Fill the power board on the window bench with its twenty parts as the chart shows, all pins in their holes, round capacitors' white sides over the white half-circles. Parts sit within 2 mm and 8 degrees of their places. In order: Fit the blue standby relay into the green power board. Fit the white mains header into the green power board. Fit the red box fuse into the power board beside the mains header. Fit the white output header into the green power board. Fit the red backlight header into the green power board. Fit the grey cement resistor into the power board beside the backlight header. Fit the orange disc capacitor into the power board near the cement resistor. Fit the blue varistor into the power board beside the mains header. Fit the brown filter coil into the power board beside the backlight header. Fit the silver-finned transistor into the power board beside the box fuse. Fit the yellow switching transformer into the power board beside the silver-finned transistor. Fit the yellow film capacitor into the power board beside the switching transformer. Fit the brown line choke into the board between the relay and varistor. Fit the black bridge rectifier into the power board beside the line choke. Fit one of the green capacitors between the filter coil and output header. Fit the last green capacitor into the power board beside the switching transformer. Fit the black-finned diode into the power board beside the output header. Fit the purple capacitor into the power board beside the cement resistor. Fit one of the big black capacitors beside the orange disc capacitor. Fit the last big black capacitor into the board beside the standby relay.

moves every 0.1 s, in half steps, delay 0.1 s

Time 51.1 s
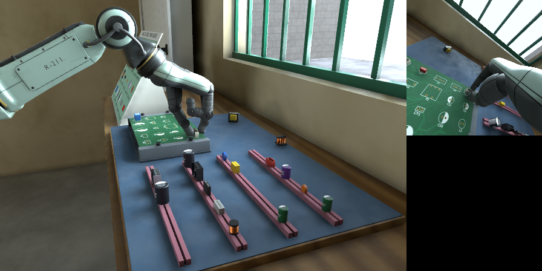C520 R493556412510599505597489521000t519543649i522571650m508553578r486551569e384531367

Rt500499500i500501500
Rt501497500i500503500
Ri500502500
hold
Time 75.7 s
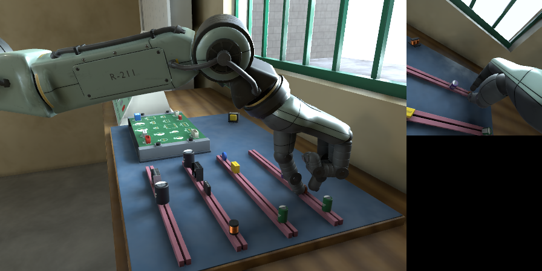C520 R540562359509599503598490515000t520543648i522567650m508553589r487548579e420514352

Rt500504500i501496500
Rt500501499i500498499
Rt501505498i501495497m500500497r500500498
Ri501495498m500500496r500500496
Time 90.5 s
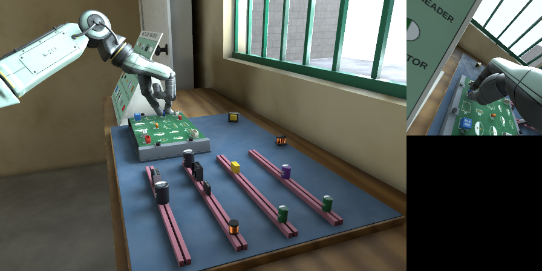C520 R470556452513599504598486517000t520546649i522566651m508553578r487551569e379530379

Rt500499500i500501500
hold
Rt500499500i500501500
Rt500499500i500501500
Rt500497500i499503500
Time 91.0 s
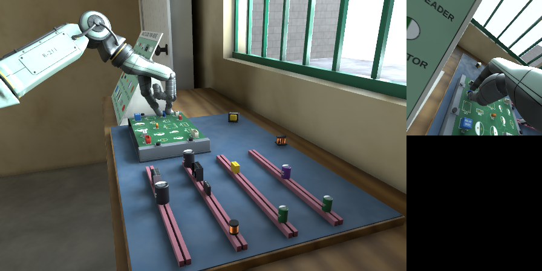C520 R470556452513599504598486517000t519544649i522567651m508553578r487551569e379530379

Rt500495500i499506500m500500502r500499503
Rt500496500i499504500m500498505r500498506
Rm500497506r500498508
Rm500497505r500499506
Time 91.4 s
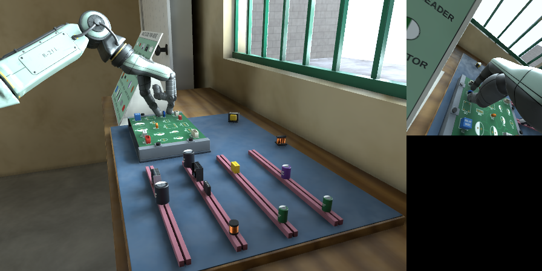C520 R470556452513599504598486517003t519540649i521572651m508552582r487549574e379530379

Rm500499504r500499504
Ri500500499
Rm500501502
Rm500501502r500500501
Rt501499499
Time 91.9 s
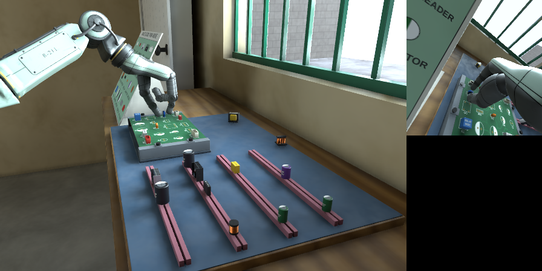C520 R470556452513599504598486517002t519540649i521572650m508551587r487548579e379530379

Rm500501502
hold
Rt500501500m500501502
R500498498
R503484490
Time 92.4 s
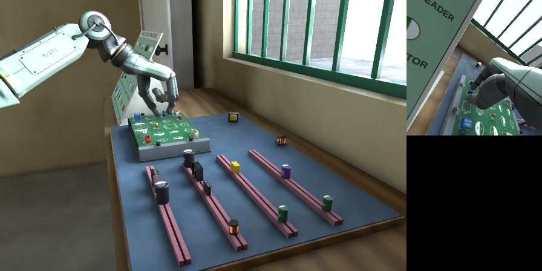C520 R470556452513599504598486517003t520540648i521572650m508552590r487548580e379530379

R507470477t499497500i499504500
R517470450500498500500t499493500i499507500
R525482425500498502500
R531490407
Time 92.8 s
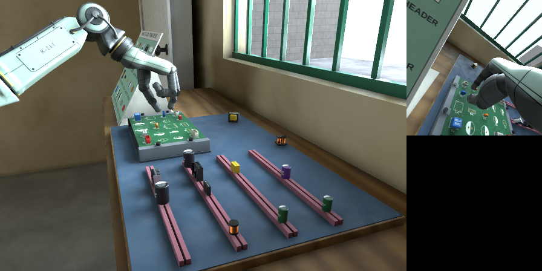C520 R473551444513599504597486518009t519536648i521577650m508552590r487548580e379531375

R532496402500498502500
R532500402
R534502402
R534500402498500502500
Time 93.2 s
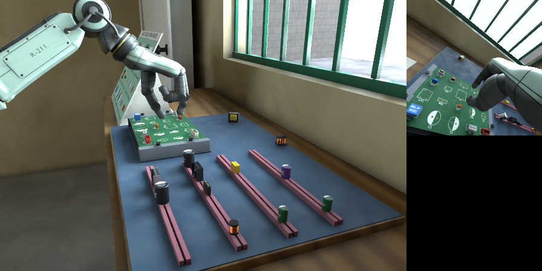C520 R480550422512599504597488519013t519533648i520579650m508552590r487548580e378532367

R532500402
R532500402498498502500
R532500402
R534500402
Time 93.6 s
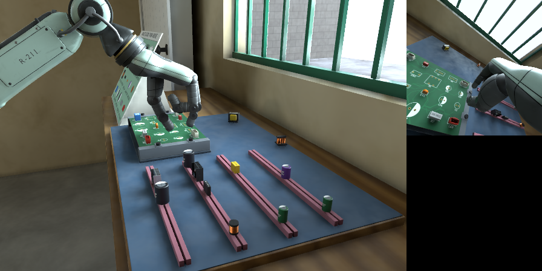C520 R487550400510599504597489520013t519533648i520579650m508552590r487548580e379532362

R534500402500500502500
R534500402
R534500402498500502500
R532500402498498502500
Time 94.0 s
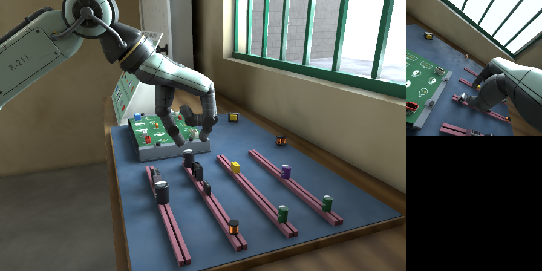C520 R494550379509600504597490521013t519533648i520579650m508552590r487548580e384531357

R532500402
R534500402498500502500
R532500402
R532500402498500500500
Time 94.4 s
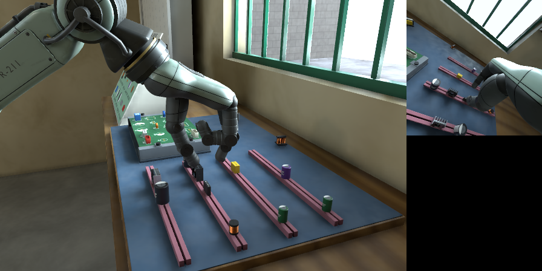C520 R502550357508600503597492522013t519533648i520579650m508552590r487548580e391529351

R531504407498498500500
R527512421
R521520436498500502500
R514526462
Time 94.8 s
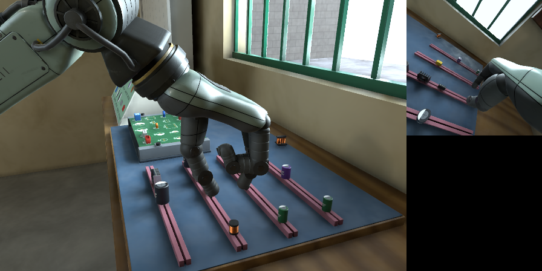C520 R508552338507600503597493523013t519533648i520579650m508552590r487548580e398526344

R506526485
R501516496
hold
hold
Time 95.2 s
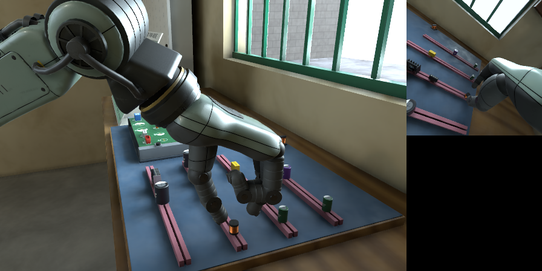C520 R509556334506600502597493523013t519533648i520579650m508552590r487548580e398526344

hold
R498506500t500501500i500499500
R498514500t501502500i501497500m500500499r500500499
R498518500500498500500t500500501i500499500r499500500
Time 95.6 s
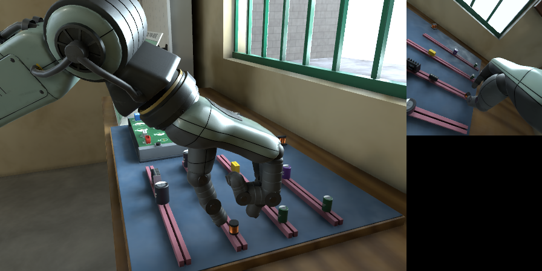C520 R509558334507600502597493523012t519534648i521578650m508552590r487548580e398526344

R498516500t500501500i500499500r499500500
R500514500t500505499i500495499m500500498r500500498
R500510502t500503500i500498500m499500500r501500500
Rt500501500
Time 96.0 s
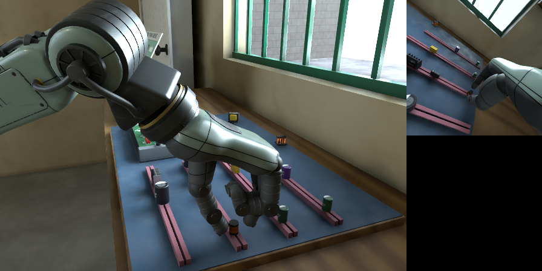C520 R509561334507600502597493524006t519538648i521574649m508552588r486548578e397526344

Rt500503499i500497499m500500499r500500499
Rt500501500i500499500m500500501r500500501
Rt500503501i500497501
hold
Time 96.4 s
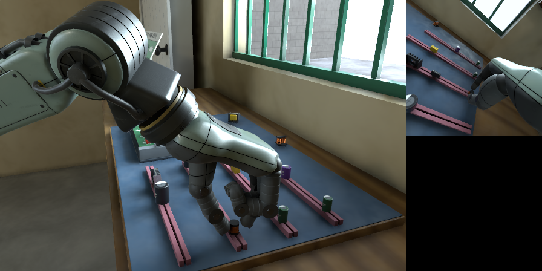C520 R509561334507600502597493524005t519539648i521573650m508552589r487548579e397526344

Rt500503500i500496500
Rt500503500
Rt500505499i501494499m500500499r500500499
Rt500506498i501494498m500500496r500500496
